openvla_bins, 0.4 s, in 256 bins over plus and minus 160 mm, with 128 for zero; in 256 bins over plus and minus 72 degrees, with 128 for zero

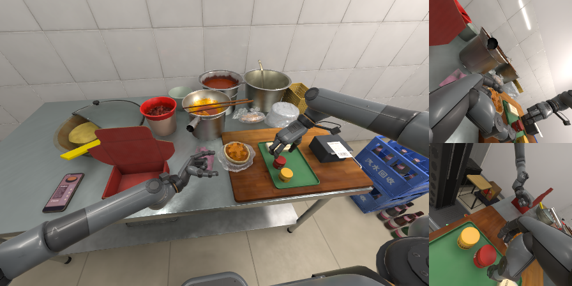R 287 38 673, -1 68 73, -95 23 -23, 62, tips 17 8 123, 27 86 124, 6 86 124, -13 41 67. L -7 77 603, 99 -9 8, 12 63 -77, 53, tips 16 1 123, 28 -93 125, 6 -43 74, -13 -40 66. Base. Head -8 46. Camera 628, 0 -69 -72

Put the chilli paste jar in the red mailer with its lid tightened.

127 128 126 128 81 79 164 128 128 128 128 128 128 128 128 128 128 128 128 128 128 128 128 128 128 140 128 128 128 128 128 128 128 128 128 128 128 128 128 128 128 128 128
